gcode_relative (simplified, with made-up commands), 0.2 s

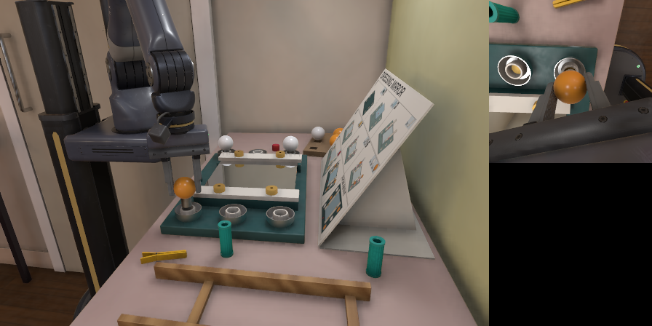R 320 -332 88, 0 -1 -100, -95 -33 1, 41. Base. Camera 560 -893 375, -19 91 -37, 98 18 -5

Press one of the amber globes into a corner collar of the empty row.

G91 G1 X0.3 Y-0.3 Z-8.8 A0.0 B0.0 C0.0 S32.2
